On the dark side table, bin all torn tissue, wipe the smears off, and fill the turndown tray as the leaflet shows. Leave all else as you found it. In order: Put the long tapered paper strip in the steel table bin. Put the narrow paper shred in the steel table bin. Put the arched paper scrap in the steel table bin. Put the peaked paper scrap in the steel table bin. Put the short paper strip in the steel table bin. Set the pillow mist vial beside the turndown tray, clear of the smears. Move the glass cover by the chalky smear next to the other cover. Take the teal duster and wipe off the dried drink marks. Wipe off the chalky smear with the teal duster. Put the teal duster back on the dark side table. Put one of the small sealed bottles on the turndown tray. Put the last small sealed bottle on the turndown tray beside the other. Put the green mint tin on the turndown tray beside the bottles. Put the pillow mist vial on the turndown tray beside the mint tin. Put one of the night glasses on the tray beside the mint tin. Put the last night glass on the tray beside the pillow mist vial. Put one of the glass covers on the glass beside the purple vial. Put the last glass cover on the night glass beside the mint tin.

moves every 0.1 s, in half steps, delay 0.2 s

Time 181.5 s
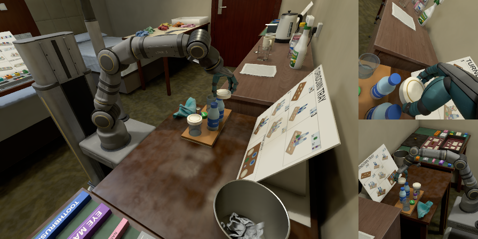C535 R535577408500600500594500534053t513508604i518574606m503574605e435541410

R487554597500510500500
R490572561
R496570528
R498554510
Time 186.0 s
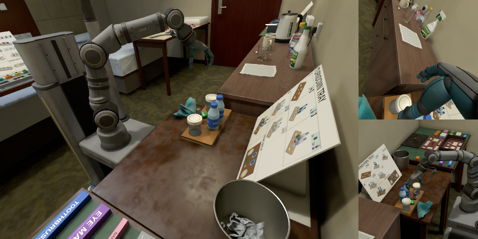C535 R519563439500600501596500527073t513496604i517582606m504582605e422538412

hold
hold
hold
hold
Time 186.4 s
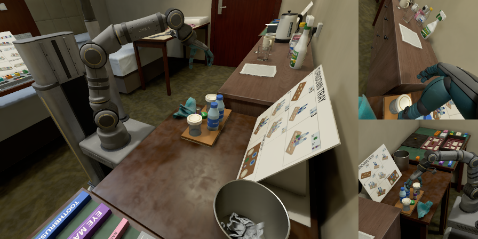C535 R520563439500600501596500527073t513496604i517582606m504582605e422538412

hold
hold
hold
hold
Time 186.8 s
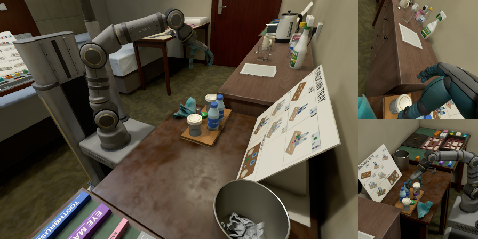C535 R520563439500600501596500527073t513496604i517582606m504582605e422538412

done
